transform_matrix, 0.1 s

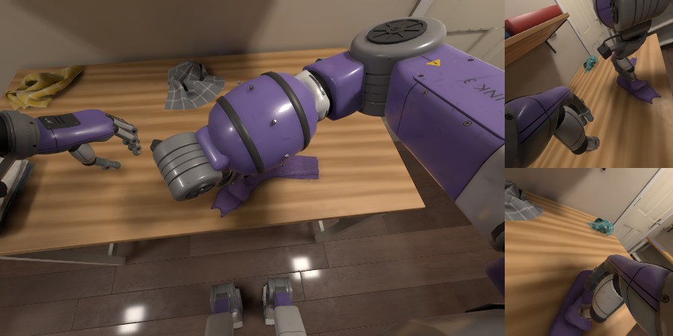R 355 5 865, -2 3 -100, 69 -72 -4, 29, tips 15 25 124, 21 69 125, 4 69 125, -12 70 121. L 379 229 943, 6 -7 -100, -66 74 -9, 29, tips 15 -25 124, 21 -69 125, 4 -69 125, -13 -69 121. Base. Head -6 63. Camera 146 -6 1301, 45 -4 -89, -10 -100 0
right matrix: 0.720 0.694 -0.023 0.355 0.694 -0.719 0.032 0.005 0.006 -0.038 -0.999 0.865; gripper: 0.029; thumb: 0.015 0.025 0.124; index: 0.021 0.069 0.125; middle: 0.004 0.069 0.125; ring: -0.012 0.070 0.121
left matrix: -0.746 -0.664 0.062 0.379 -0.666 0.743 -0.066 0.229 -0.002 -0.091 -0.996 0.943; gripper: 0.029; thumb: 0.015 -0.025 0.124; index: 0.021 -0.069 0.125; middle: 0.004 -0.069 0.125; ring: -0.013 -0.069 0.121
base: 0.000 0.000 0.000
head: -0.098 1.100

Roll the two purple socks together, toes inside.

right matrix: 0.682 0.731 -0.025 0.361 0.731 -0.682 0.022 -0.006 -0.001 -0.033 -0.999 0.880; middle: 0.004 0.070 0.125
left matrix: -0.746 -0.664 0.062 0.379 -0.666 0.743 -0.066 0.229 -0.002 -0.091 -0.996 0.942; thumb: 0.015 -0.025 0.125; middle: 0.004 -0.070 0.125
head: -0.098 1.098
